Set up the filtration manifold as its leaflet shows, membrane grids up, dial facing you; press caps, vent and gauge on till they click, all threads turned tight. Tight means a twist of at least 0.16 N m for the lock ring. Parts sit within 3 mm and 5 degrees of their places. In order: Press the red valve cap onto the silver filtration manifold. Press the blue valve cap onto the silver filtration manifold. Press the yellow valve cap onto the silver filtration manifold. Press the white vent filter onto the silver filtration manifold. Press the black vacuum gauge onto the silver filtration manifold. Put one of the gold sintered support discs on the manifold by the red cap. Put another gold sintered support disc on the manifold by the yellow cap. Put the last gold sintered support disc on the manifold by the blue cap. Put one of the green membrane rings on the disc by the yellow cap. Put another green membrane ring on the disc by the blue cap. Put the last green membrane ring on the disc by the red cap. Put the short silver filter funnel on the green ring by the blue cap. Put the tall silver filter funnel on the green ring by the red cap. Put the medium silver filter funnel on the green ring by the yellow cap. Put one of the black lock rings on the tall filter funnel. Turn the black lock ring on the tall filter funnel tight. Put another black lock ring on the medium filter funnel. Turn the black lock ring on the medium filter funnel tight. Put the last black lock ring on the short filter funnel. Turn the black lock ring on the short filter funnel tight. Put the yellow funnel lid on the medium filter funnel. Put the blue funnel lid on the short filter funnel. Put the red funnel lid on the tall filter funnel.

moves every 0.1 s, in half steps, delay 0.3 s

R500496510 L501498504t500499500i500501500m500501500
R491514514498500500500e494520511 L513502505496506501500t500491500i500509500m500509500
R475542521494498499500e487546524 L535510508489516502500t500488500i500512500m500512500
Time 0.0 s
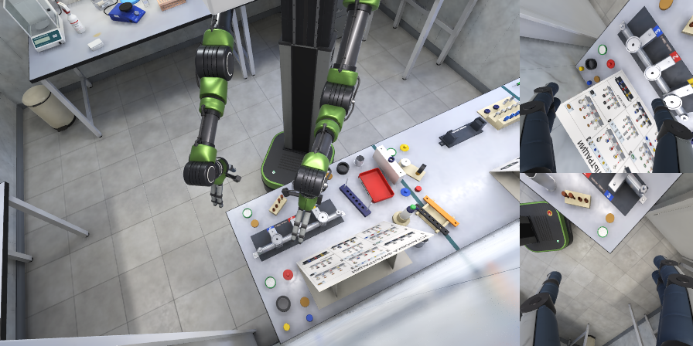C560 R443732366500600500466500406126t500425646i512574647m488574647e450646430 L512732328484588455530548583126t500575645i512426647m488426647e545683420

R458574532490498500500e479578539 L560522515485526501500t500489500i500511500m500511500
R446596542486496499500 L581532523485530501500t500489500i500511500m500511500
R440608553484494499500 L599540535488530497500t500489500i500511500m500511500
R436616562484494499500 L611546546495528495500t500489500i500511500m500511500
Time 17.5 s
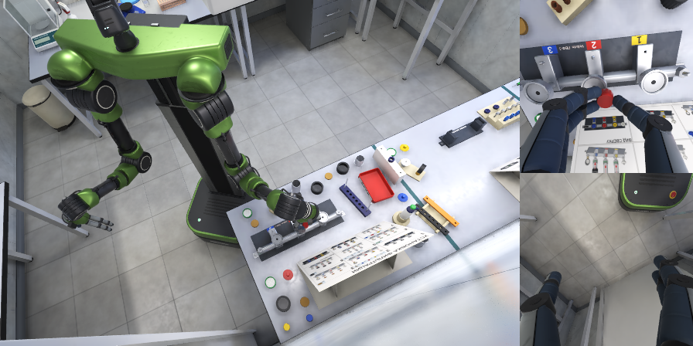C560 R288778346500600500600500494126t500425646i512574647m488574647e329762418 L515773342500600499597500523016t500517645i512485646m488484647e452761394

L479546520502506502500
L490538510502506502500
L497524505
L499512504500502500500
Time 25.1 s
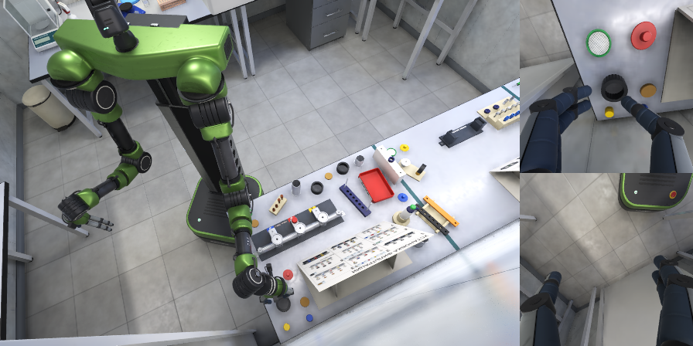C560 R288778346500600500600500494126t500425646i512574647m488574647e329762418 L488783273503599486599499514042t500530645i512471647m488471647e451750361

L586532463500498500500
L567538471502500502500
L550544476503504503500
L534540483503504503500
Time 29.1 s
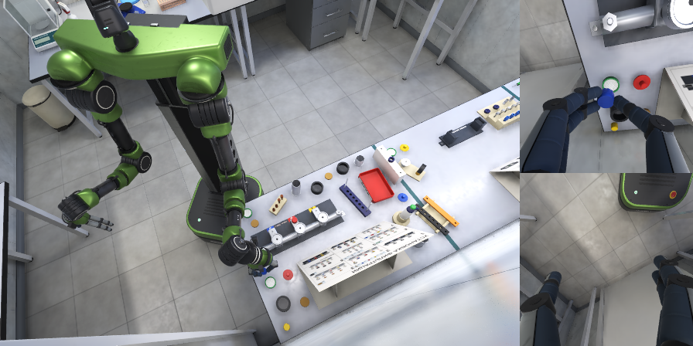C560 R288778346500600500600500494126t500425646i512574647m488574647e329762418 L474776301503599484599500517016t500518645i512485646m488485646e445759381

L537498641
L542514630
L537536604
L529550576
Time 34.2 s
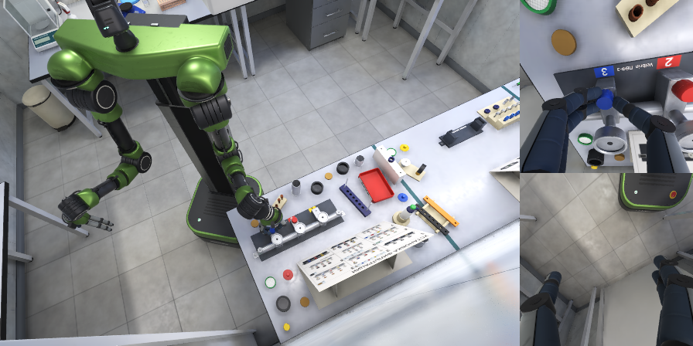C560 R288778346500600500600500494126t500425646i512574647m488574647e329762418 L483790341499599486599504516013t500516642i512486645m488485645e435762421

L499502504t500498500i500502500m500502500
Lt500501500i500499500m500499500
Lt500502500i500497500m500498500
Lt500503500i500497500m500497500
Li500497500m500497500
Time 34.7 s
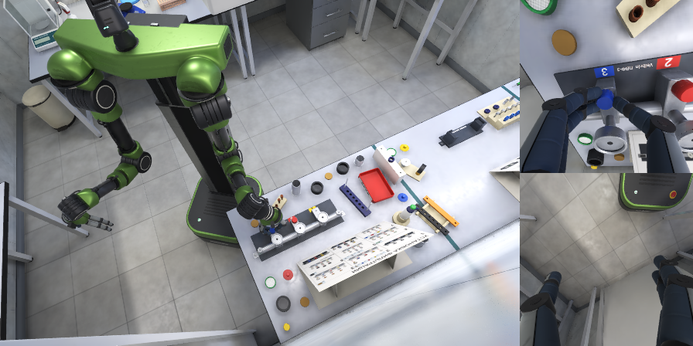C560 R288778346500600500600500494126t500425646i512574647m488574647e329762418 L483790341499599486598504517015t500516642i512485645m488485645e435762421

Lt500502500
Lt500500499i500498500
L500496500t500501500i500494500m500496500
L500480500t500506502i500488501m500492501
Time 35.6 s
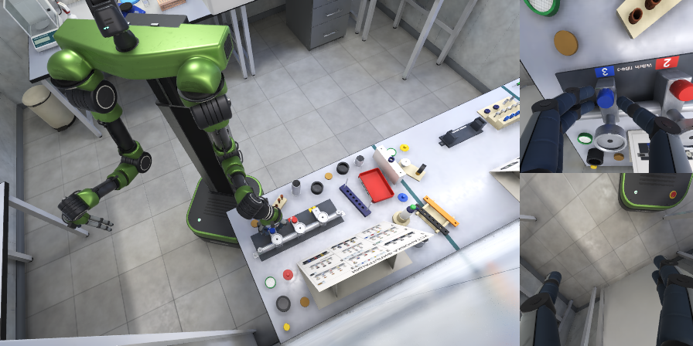C560 R288778346500600500600500494126t500425646i512574647m488574647e329762418 L483788341499599486598504517034t500525644i512473646m488475646e435762420

L516462385502504498500
L517482371502504500500
L518502367502504500500
L517512364502506500500
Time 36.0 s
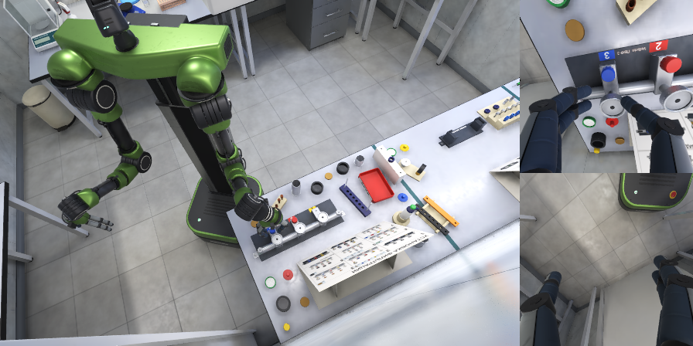C560 R288778346500600500600500494126t500425646i512574647m488574647e329762418 L484777333499599487599503516041t500529645i512471646m488472646e440763408

L517520364
L517524364500506498500
R500500502 L518526367
L516528366500504498500
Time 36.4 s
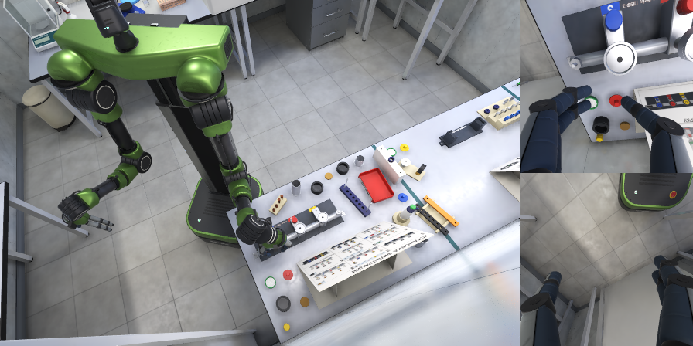C560 R288778346500600500600500494126t500425646i512574647m488574647e329762418 L487775313499599489599503514041t500529645i512471646m488471646e447761389

L518528367500504498500
L518528367500506498500
L516528366
L516530368500506498500
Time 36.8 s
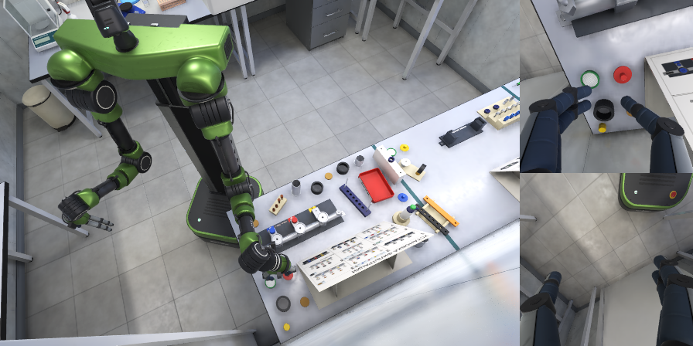C560 R288778346500600500600500494126t500425646i512574647m488574647e329762418 L489780292499600490599502511041t500529645i512471646m488471646e451756373

L515532374
L514536384500504498500
L512542406500504498500
L509546430500506498500
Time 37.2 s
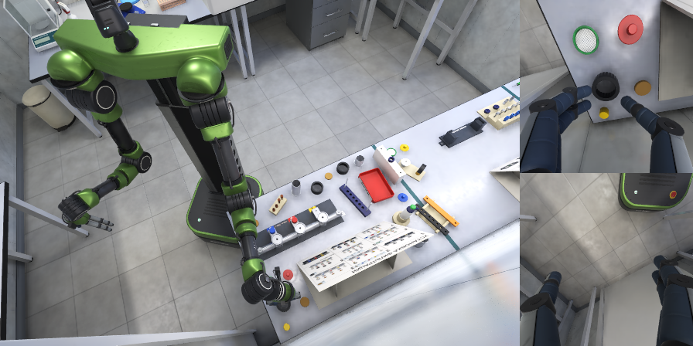C560 R288778346500600500600500494126t500425646i512574647m488574647e329762418 L492784271499600492600501508041t500529645i512471646m488471646e454747356

L505544458
L503536478
L500522492498502500500
hold
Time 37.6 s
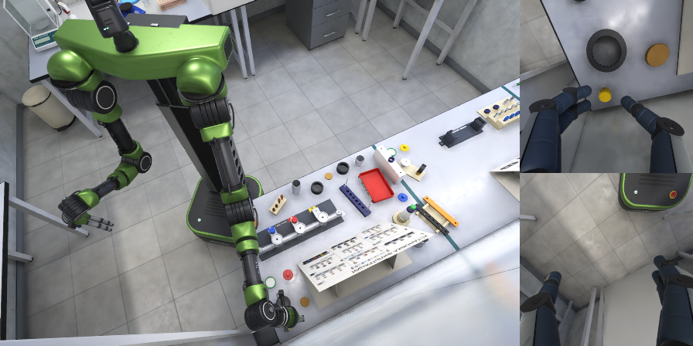C560 R288778346500600500600500494126t500425646i512574647m488574647e329762418 L494791254500600493600500506041t500529645i512471646m488471646e457735342

hold
L500500502
hold
hold
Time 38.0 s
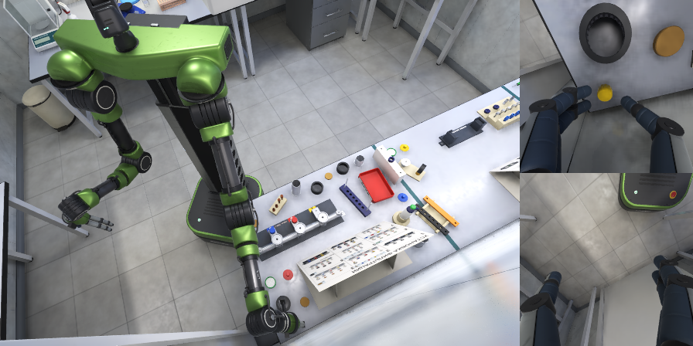C560 R288778346500600500600500494126t500425646i512574647m488574647e329762418 L494795251500600493600500504041t500529645i512471646m488471646e457732339

hold
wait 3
L497496503
hold
hold
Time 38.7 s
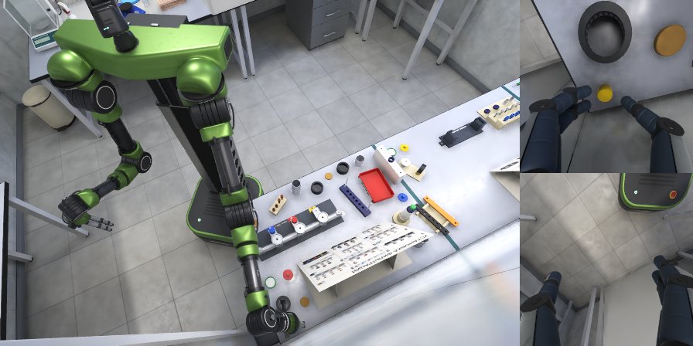C560 R288778346500600500600500494126t500425646i512574647m488574647e329762418 L494796251500600492600500504041t500529645i512471646m488471646e457732339

hold
L498510502498500500500t500497500i500504500m500504500
L498520500t500496500i500505500m500505500
L498526500
L498520500498500500500t500496500i500505500m500505500
Lt500496500i500505500m500505500
Lt500496500i500505500
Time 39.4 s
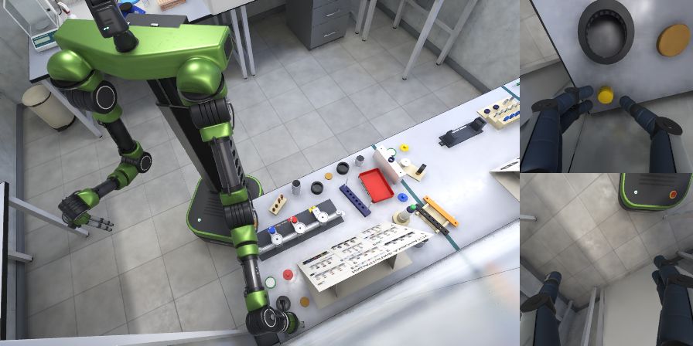C560 R288778346500600500600500494126t500425646i512574647m488574647e329762418 L494798251500600492600500504035t500527645i512474646m488474646e457732339

L499500504t500496500i500505500m500505500
Lt500496500i500505500m500505500
Lt500496500i500505500
Lt500496500i500505500m500505500
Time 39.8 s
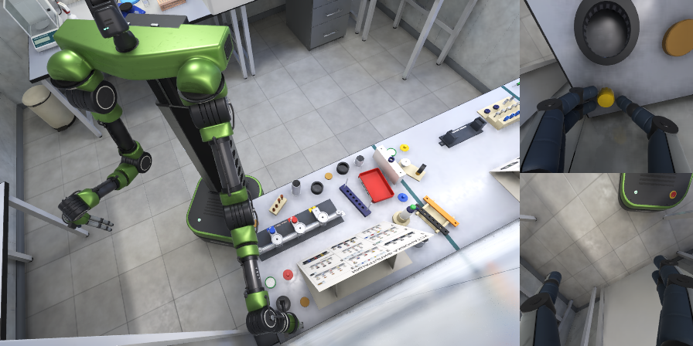C560 R288778346500600500600500494126t500425646i512574647m488574647e329762418 L494800251500600491600500504026t500522645i512480646m488479646e457732339

Lt500501500i500502500m500505500
Lt500499500m500501500
L500494502t500496499i500503499m500502499
L499478504t500492497i500505498m500503498
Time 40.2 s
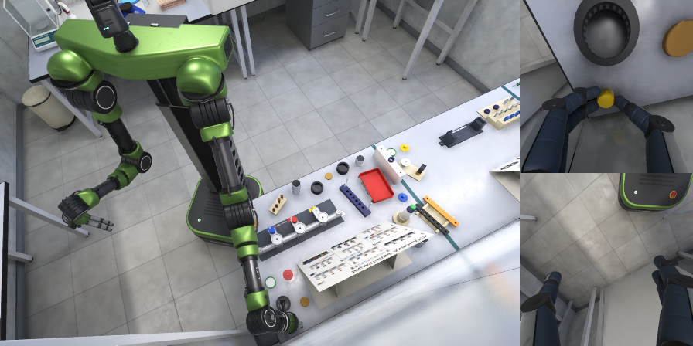C560 R288778346500600500600500494126t500425646i512574647m488574647e329762418 L494800251500600491600500504019t500519645i512484647m488484647e457732339

L499456506500498500500t500493498
L499426516500494500500m500504498
L498402526500492500500m500505499
L497386544500490500500
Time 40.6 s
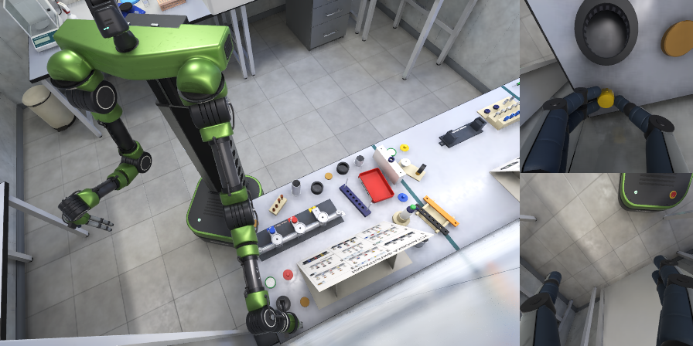C560 R288778346500600500600500494126t500425646i512574647m488574647e329762418 L494799251500600491600500504017t500518645i512484647m488484646e457732339

L496384565500490500500t500493498i500506498
L498394587500490500500m500506498
L500408606500490500500t500492498i500507498
L504426624500490500500
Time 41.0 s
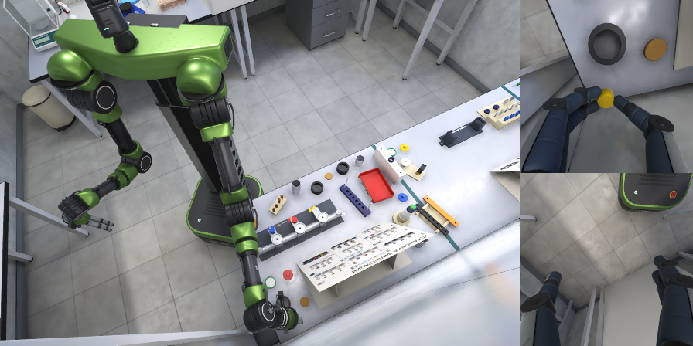C560 R288778346500600500600500494126t500425646i512574647m488574647e329762418 L494784255501600491600500508017t500518645i512485647m488484647e456735342

L508444633502490500500m500507498
L513458640502490500500t500492497
L517470643502490500500
L522480644502490500500
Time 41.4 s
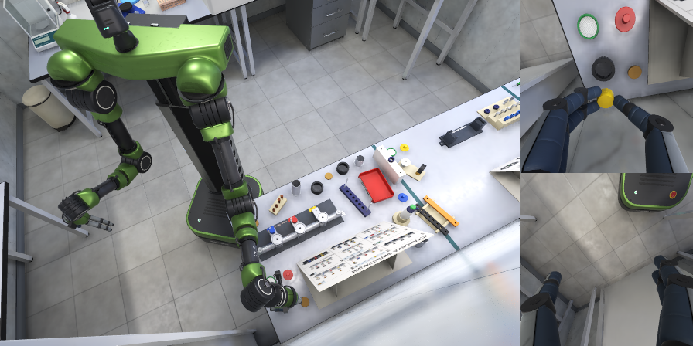C560 R288778346500600500600500494126t500425646i512574647m488574647e329762418 L494770271502600490599500514016t500518645i512485647m488484647e455743351

L526488645502488502500
L533496644502488502500
L537502641500488500500
L542508638500490500500
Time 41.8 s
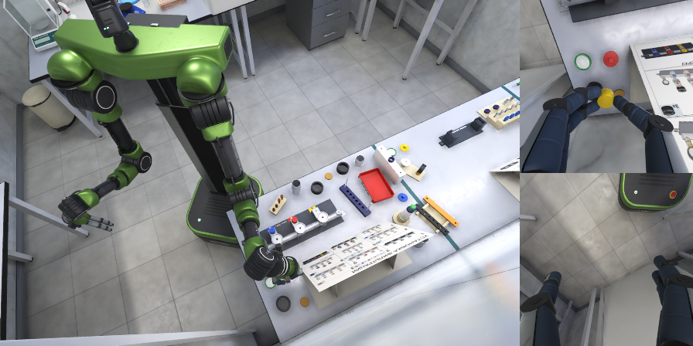C560 R288778346500600500600500494126t500425646i512574647m488574647e329762418 L497766292502600491598500519016t500517645i512485647m488484647e455751364

L546512637500490500500
L551514636502490500500
L555516634502490500500
L560518631502490500500
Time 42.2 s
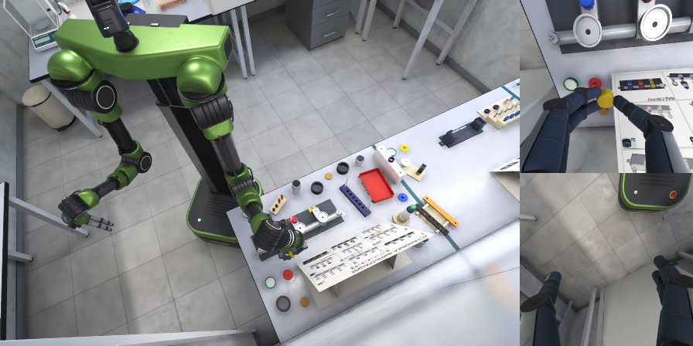C560 R288778346500600500600500494126t500425646i512574647m488574647e329762418 L503766313502599490597501525016t500517645i512485647m488484647e454757378

L565522628500490498500
L567524625500488498500
L570526623500488498500
L569530615500488500500
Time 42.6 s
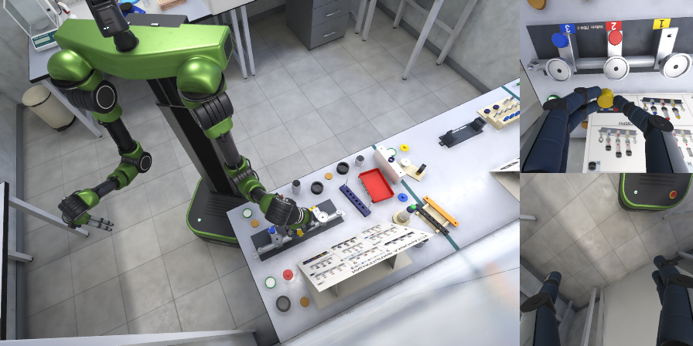C560 R288778346500600500600500494126t500425646i512574647m488574647e329762418 L512769334502600491595501530016t500517645i512485647m488484647e452761390

L568536604500490500500
L557542586500490500500
L545546567500490498500
L528544543500492498500
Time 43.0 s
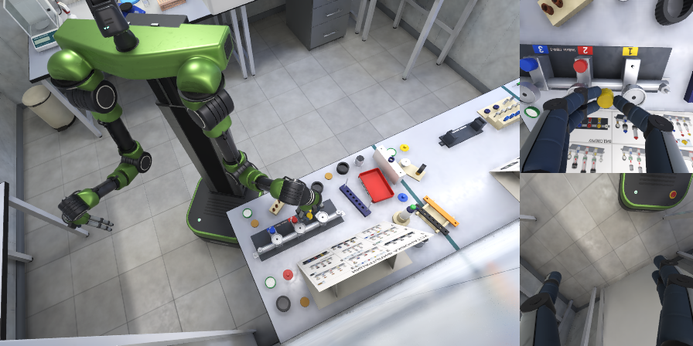C560 R288778346500600500600500494126t500425646i512574647m488574647e329762418 L523773352502600490593501536016t500517645i512485647m488484647e450762399

L515538526500492498500
L508524512
hold
hold
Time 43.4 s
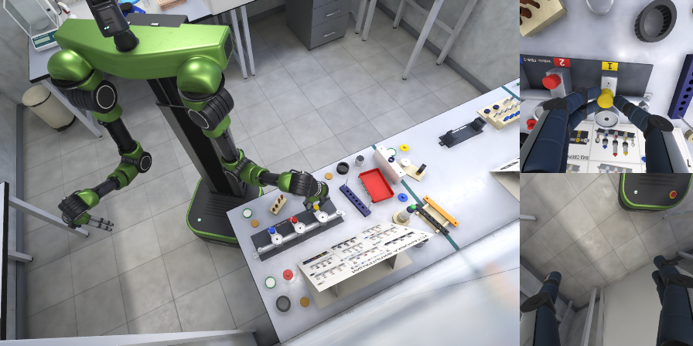C560 R288778346500600500600500494126t500425646i512574647m488574647e329762418 L530780362503599490592501540016t500517645i512485647m488484647e448763402

hold
hold
L500508502500500502500
L500516502501500504500
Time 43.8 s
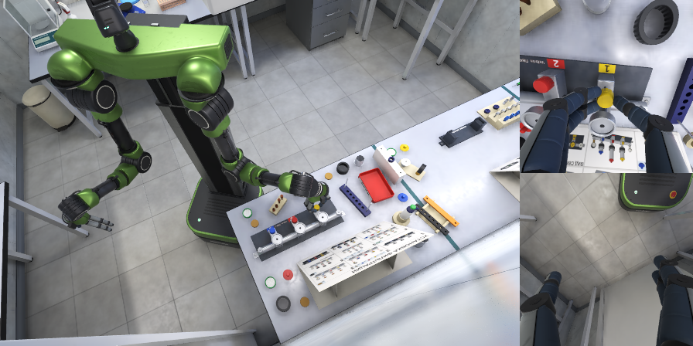C560 R288778346500600500600500494126t500425646i512574647m488574647e329762418 L530783363503600491591501542016t500517645i512485647m488484647e447763403

L500526502
L500530502
L500526502500500502500
L500518502
L500510502
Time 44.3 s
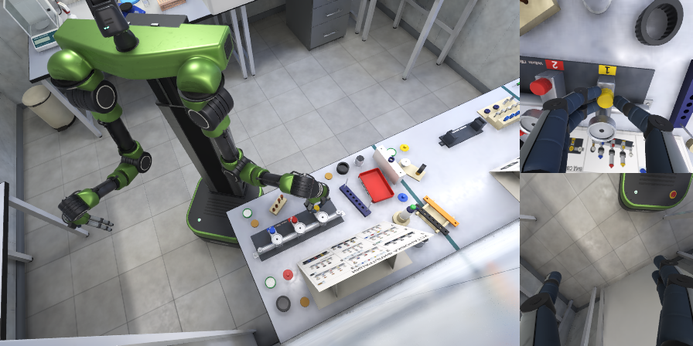C560 R288778346500600500600500494126t500425646i512574647m488574647e329762418 L530785363502600491591502542016t500517645i512485647m488484647e447763403

hold
hold
hold
hold
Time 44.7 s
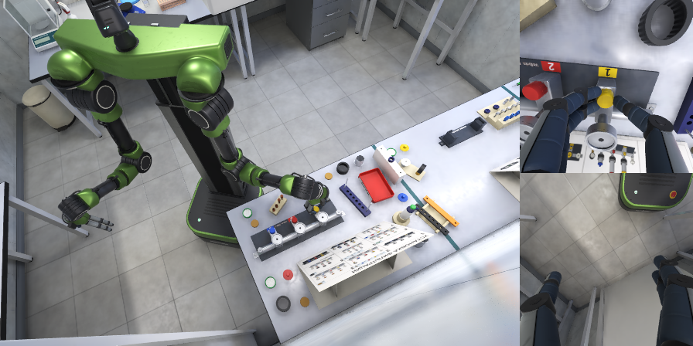C560 R288778346500600500600500494126t500425646i512574647m488574647e329762418 L530788363501600491591503542016t500517645i512485647m488484647e446763404

Lt500485494i500514495m500514494
L500500502t500474486i500523489m500523488
L500502502t500467481i500528486m500529485
L500506502t500468481i500527486
L500508502i500527486
L500512502
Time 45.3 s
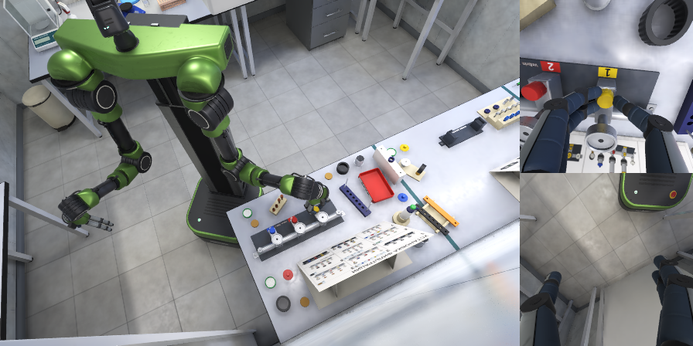C560 R288778346500600500600500494126t500425646i512574647m488574647e329762418 L530789363501600491591503542014t500517644i512486646m488485646e446763404

L498514502m500529485
L498518502
L498520502
L500524502
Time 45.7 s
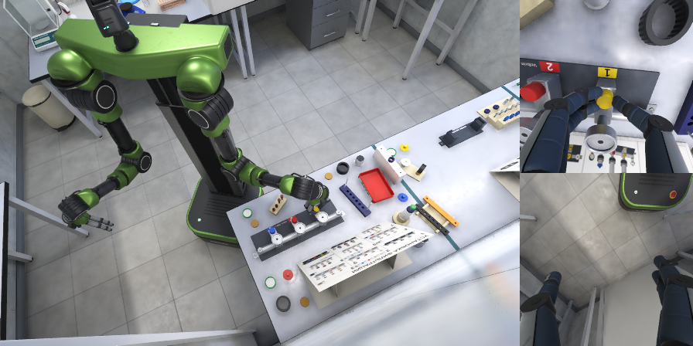C560 R288778346500600500600500494126t500425646i512574647m488574647e329762418 L530789363501600491591503542013t500515644i512486646m488485646e446763404

L500526502
L500530502t500468481m500527486
L500534502
L500538502
